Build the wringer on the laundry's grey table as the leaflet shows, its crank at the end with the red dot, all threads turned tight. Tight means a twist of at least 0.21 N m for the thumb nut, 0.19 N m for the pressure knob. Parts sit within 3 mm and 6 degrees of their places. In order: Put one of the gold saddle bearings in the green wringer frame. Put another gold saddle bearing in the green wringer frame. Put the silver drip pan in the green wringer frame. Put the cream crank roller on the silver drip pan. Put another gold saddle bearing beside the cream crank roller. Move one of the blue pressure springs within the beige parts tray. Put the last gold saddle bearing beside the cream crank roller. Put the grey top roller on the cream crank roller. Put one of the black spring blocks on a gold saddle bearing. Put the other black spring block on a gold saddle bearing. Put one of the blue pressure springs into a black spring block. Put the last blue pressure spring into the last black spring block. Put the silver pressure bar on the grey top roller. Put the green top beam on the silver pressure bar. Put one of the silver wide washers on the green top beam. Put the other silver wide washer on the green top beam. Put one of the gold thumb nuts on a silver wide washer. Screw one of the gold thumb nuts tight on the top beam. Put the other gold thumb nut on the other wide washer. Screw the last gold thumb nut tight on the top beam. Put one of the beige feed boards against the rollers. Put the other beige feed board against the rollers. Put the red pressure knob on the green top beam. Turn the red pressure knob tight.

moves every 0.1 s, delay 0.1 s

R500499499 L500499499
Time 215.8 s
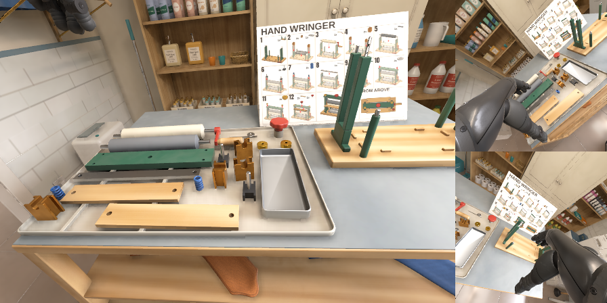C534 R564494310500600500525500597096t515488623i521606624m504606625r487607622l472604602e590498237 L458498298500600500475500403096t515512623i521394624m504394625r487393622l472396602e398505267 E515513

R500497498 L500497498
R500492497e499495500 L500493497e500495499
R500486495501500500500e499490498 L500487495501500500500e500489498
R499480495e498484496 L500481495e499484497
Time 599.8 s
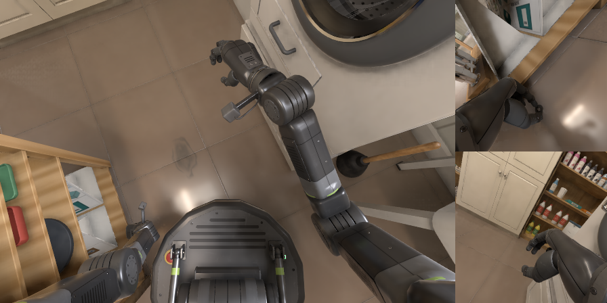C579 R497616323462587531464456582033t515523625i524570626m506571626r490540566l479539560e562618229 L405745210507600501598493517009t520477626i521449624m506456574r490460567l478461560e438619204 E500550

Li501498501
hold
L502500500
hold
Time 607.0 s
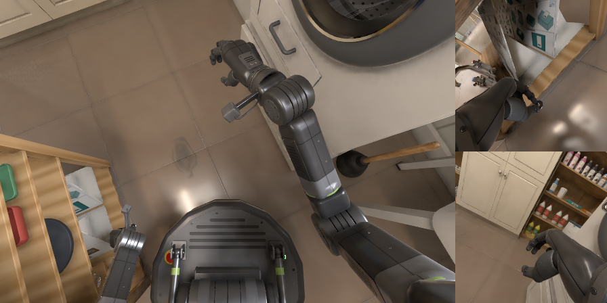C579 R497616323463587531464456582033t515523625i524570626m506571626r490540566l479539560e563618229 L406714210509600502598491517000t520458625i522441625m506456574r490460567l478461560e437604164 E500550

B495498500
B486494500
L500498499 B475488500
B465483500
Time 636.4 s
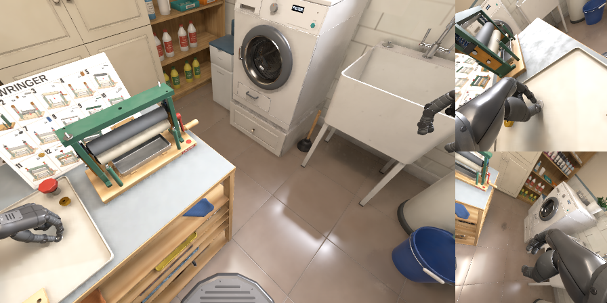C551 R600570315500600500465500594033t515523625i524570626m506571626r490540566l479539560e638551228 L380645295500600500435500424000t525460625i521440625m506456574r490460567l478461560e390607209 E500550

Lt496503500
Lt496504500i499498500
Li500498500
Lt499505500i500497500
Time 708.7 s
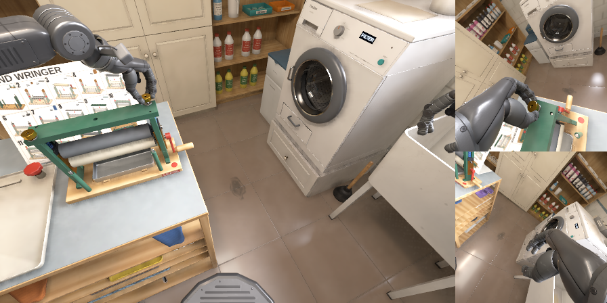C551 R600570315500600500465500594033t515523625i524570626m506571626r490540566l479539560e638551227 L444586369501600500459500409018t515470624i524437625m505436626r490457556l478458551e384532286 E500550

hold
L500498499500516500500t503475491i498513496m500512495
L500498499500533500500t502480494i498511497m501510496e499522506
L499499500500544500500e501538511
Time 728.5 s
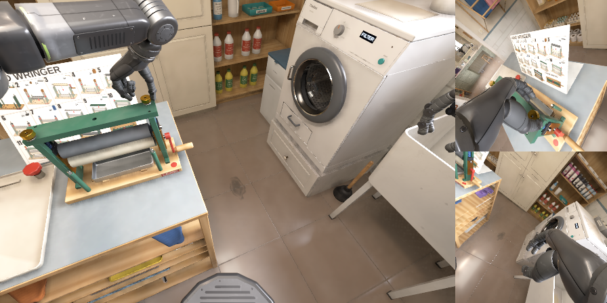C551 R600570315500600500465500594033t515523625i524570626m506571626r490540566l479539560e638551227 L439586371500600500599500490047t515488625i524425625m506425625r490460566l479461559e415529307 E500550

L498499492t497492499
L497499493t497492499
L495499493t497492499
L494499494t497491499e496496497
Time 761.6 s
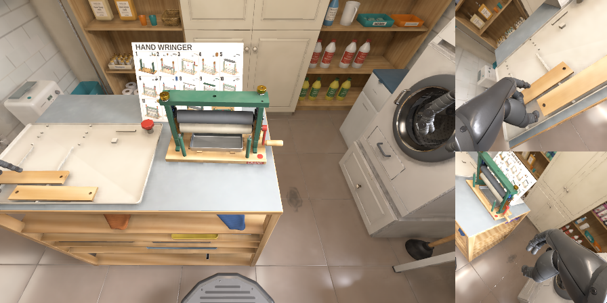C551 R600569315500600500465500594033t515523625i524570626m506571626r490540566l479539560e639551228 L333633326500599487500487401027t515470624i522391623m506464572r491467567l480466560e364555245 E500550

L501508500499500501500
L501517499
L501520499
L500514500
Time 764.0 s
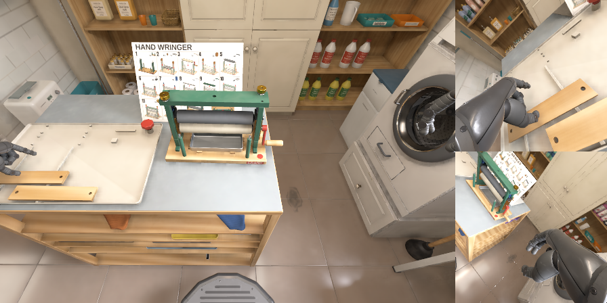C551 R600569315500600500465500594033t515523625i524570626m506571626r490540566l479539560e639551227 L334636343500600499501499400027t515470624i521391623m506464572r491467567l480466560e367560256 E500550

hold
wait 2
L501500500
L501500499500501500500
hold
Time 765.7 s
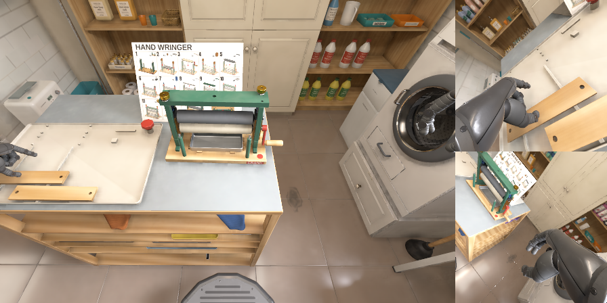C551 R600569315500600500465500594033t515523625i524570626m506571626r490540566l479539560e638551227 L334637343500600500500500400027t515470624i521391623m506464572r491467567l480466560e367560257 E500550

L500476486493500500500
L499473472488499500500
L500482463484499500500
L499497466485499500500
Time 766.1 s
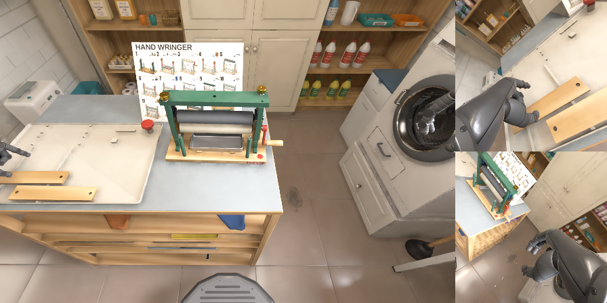C551 R600569315500600500465500594033t515523625i524570626m506571626r490540566l479539560e638551227 L334630335500599489500489401027t515470624i521391623m506464572r491467567l480466560e365556250 E500550

L500509477489500499500
L500511490494501499500
hold
L501501500499500500500
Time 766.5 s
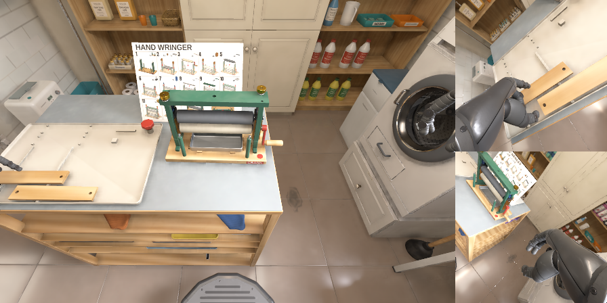C551 R600569315500600500465500594033t515523625i524570626m506571626r490540566l479539560e638551228 L333631327500597477501477403027t515470624i521391623m506464572r491467567l480466560e365556250 E500550

hold
L501499500
L500504500
L500515499
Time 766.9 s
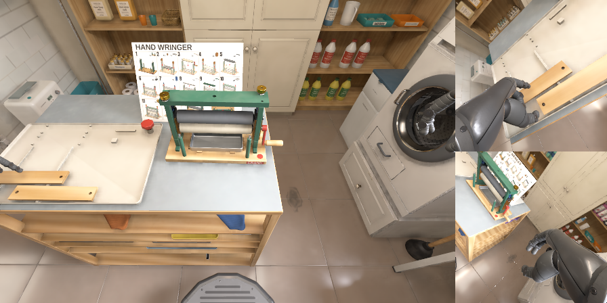C551 R600569315500600500465500594033t515523625i524570626m506571626r490540566l479539560e638551227 L333632326500597476501476403027t515470624i521391623m506464572r491467567l480466560e365556250 E500550

L500521499e502500506
L500518499e502501505
L500509501
L501504500
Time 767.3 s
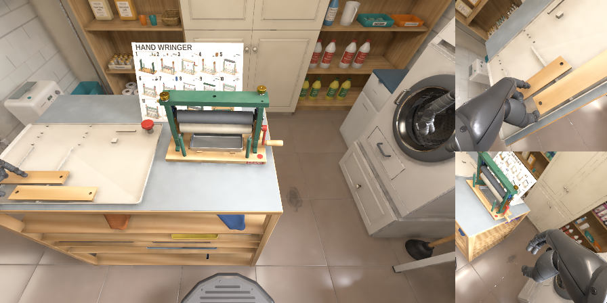C551 R600569315500600500465500594033t515523625i524570626m506571626r490540566l479539560e639551227 L333638326500597476501476403027t515470624i521391623m506464572r491467567l480466560e365556252 E500550

L501501503
L501501509
L501501514
L500501516i500499499
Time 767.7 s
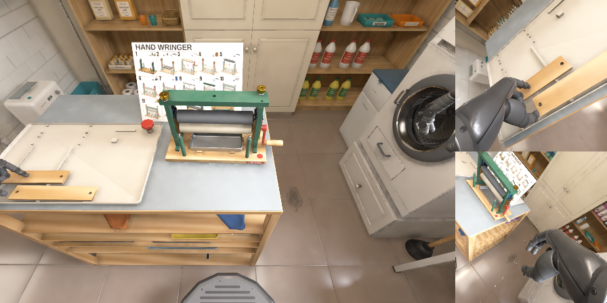C551 R600569315500600500465500594033t515523625i524570626m506571626r490540566l479539560e638551228 L333639327500597476501476403027t515470624i521392623m506464572r491467567l480466560e365557253 E500550

L500501516i500498499
L501501515i500497499
L501501512
Li501495498
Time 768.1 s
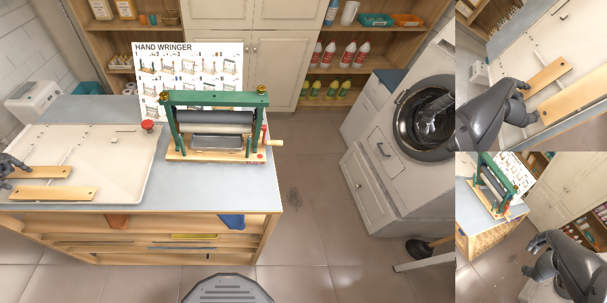C551 R600569315500600500465500594033t515523625i524570626m506571626r490540566l479539560e638551228 L333639333501597476500476403026t515470624i521393624m506464572r491467567l480466560e367559260 E500550

L500498503i501495498
L500493501
L501488504503500501500
L501486510508500501500i500501501
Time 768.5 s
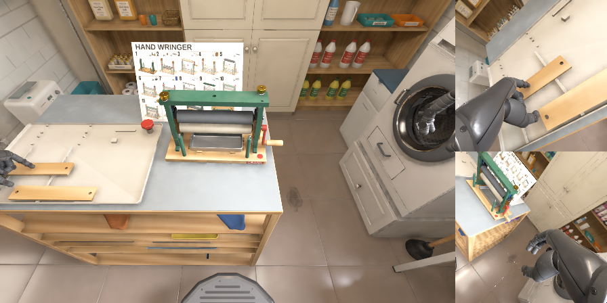C551 R600569315500600500465500594033t515523625i524570626m506571626r490540566l479539560e638551227 L333638334500597476500476403029t515470624i522388622m506464572r491467567l480466560e368559261 E500550

L502490516514500500500i500503502
L502495520518500500500
L502499517516500500500i499502501
L501500509509500500500
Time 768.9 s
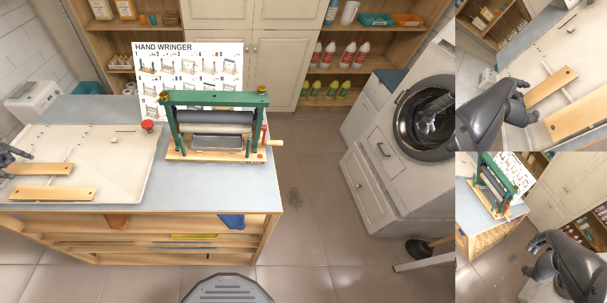C551 R600569315500600500465500594033t515523625i524570626m506571626r490540566l479539560e638551227 L334635340500600492500492400028t515470624i522390623m506464572r491467567l480466560e367558257 E500550

hold
L501499501
hold
Lt500514500
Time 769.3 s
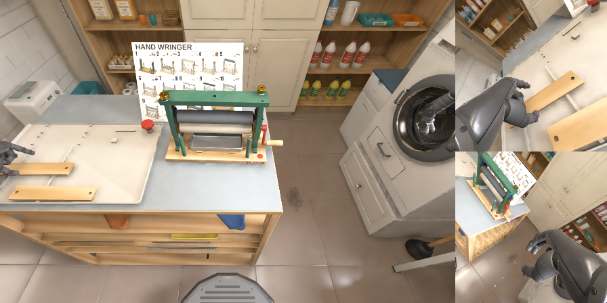C551 R600569315500600500465500594033t515523625i524570626m506571626r490540566l479539560e638551227 L334635343500600500500500400027t515470624i521391623m506464572r491467567l480466560e366559256 E500550

Lt500499500
Lt500497500
hold
hold
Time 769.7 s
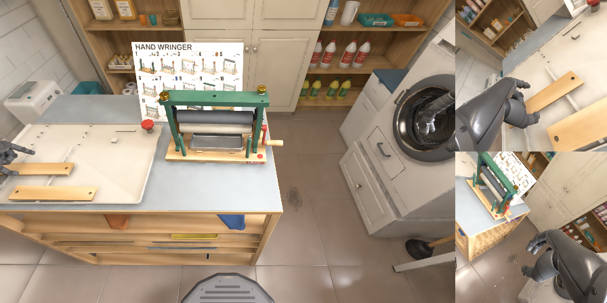C551 R600569315500600500465500594033t515523625i524570626m506571626r490540566l479539560e638551227 L334635343500600500500500400028t515471625i521391623m506464572r491467567l480466560e366559256 E500550

hold
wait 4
L500507501
L501514502
L501518502
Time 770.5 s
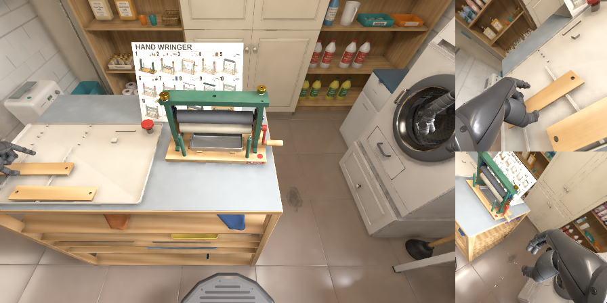C551 R600569315500600500465500594033t515523625i524570626m506571626r490540566l479539560e638551227 L334637343500600500500500400027t515470625i521391623m506464572r491467567l480466560e367560257 E500550

L500515502
L500514501
L500513500
L501508500
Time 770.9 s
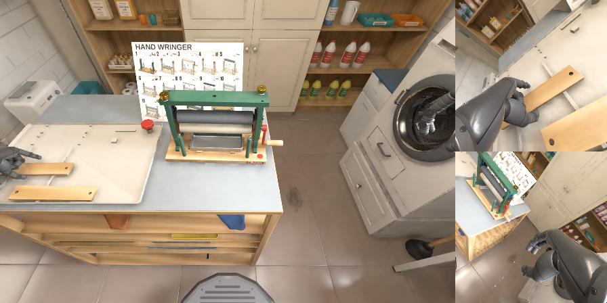C551 R600569315500600500465500594033t515523625i524570626m506571626r490540566l479539560e638551227 L334643343500600500500500400027t515470625i521391623m506464572r491467567l480466560e368563260 E500550

hold
hold
hold
Lt501511500i500506502
L500500500t500500499i501503501
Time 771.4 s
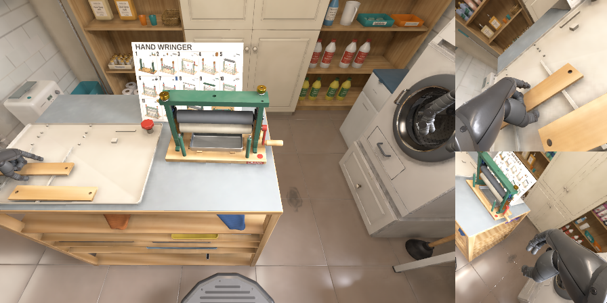C551 R600569315500600500465500594033t515523625i524570626m506571626r490540566l479539560e638551227 L334644343500600500500500400028t515471625i521392623m506464572r491467567l480466560e368564260 E500550

Lt501490499i501503501
Lt500486499i500504501
hold
Lt500497500i500504501
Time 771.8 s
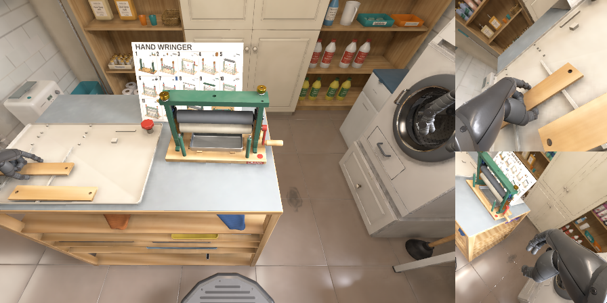C551 R600569315500600500465500594033t515523625i524570626m506571626r490540566l479539560e638551227 L334644343500600500500500400017t516463624i522397625m506464572r491467567l480466560e368564260 E500550

Li500503501
Li500503500
Lt500501500
Lt499500500
Lt499499499i500505501
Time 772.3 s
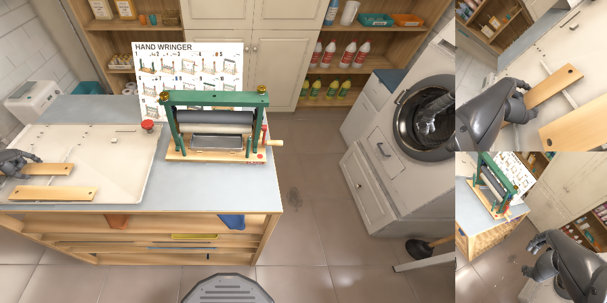C551 R600569315500600500465500594033t515523625i524570626m506571626r490540566l479539560e638551227 L334644343500600500500500400015t516463624i521401625m506464572r491467567l480466560e368564260 E500550

Li500509501
Li500509501
L502490501t500497499
L505474501t502495498e495483490
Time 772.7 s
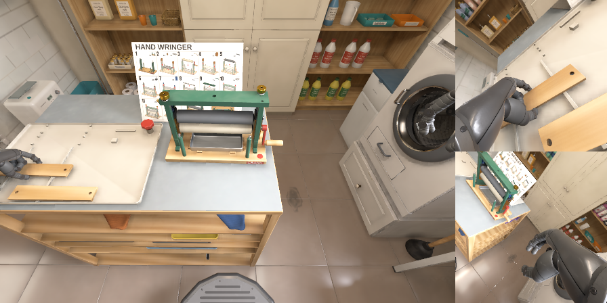C551 R600569315500600500465500594033t515523625i524570626m506571626r490540566l479539560e638551227 L334644343500600500500500400015t514465624i522405626m506464572r491467567l480466560e368564260 E500550

L516464501501500500500t503492498
L534465502502500500500t503489497
L550472502502500500500t503486496
L557475503503500500500
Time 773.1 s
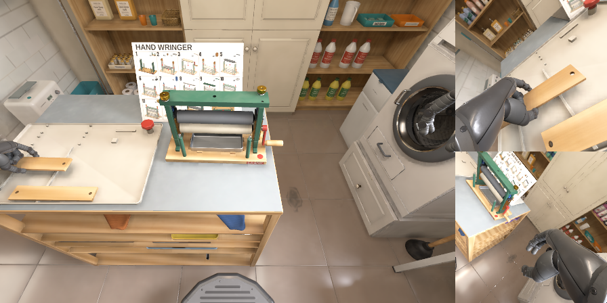C551 R600569315500600500465500594033t515523625i524570626m506571626r490540566l479539560e639551227 L340634344500600501500501400014t516464624i522405626m506464572r491467567l480466560e366557253 E500550

L557477504503500499500
L558480504503501499500
L559480504t498503501
L559481503502500500500
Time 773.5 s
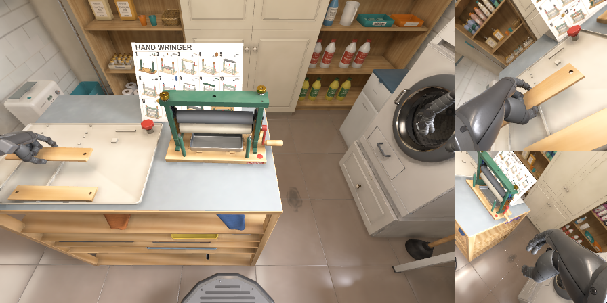C551 R600569315500600500465500594033t515523625i524570626m506571626r490540566l479539560e638551227 L362625345500600505500505400012t516460623i522402625m506464572r491467567l480466560e364554245 E500550

L559482504503500500500t498502500
L558484504503500499500t499498499
L559485504503501499500t500496498
L559486503t502493498
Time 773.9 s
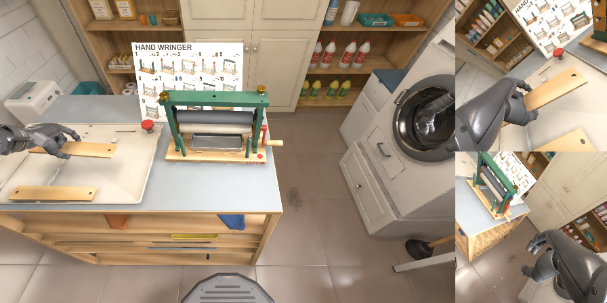C551 R600569315500600500465500594033t515523625i524570626m506571626r490540566l479539560e638551227 L387618347500600509500509400015t513466624i522407626m506464572r491467567l480466560e364554246 E500550

L560487503502501500500e503497522
L559488504503500500500e505496526
L559488504503500500500
L560490503503500499500
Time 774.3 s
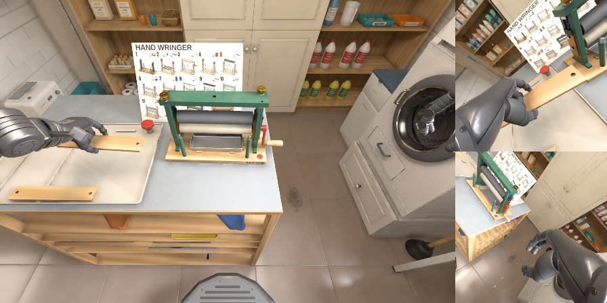C551 R600570315500600500465500594033t515523625i524570626m506571626r490540566l479539560e638551227 L410613348500599513499513401015t514465624i522406626m506464572r491467567l480466560e366553256 E500550

L561491504503501499500
L560493504503501500500
L560494504502501500500e520500545
L560494503503500500500e526498548
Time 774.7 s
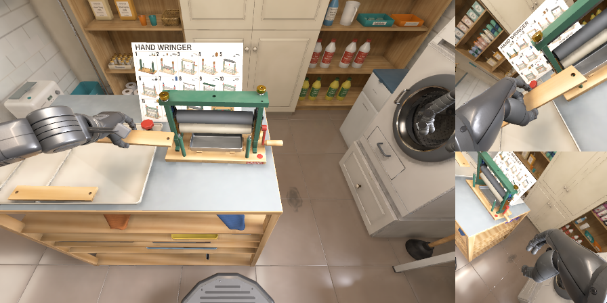C551 R600569315500600500465500594033t515523625i524570626m506571626r490540566l479539560e638551227 L434609349500599517498517401015t514465624i522406626m506464572r491467567l480466560e372553272 E500550

L560495503503500500500
L560497503503501500500
L560499503503501500500
L559500503503501500500e544505544
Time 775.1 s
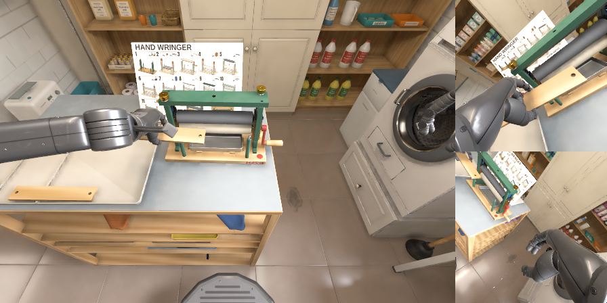C551 R600570315500600500465500594033t515523625i524570626m506571626r490540566l479539560e638551227 L457608351500598521497521402015t514465624i522406626m506464572r491467567l480466560e385555290 E500550

L559501503503500499500e547505541
L559501503503500499500e552505538
L552506502503500500500
L537515501
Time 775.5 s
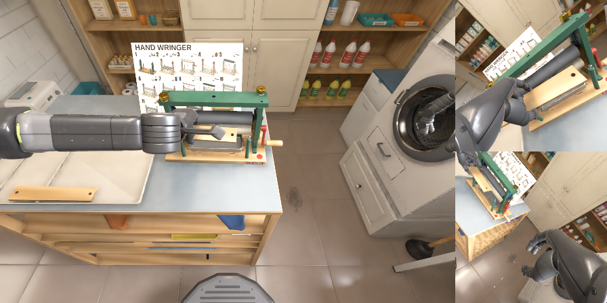C551 R600570315500600500465500594033t515523625i524570626m506571626r490540566l479539560e638551227 L478609352501597524497524403015t514465624i522406626m506464572r491467567l480466560e399556302 E500550

L519517501501501500500
L506511500
L500502500
hold
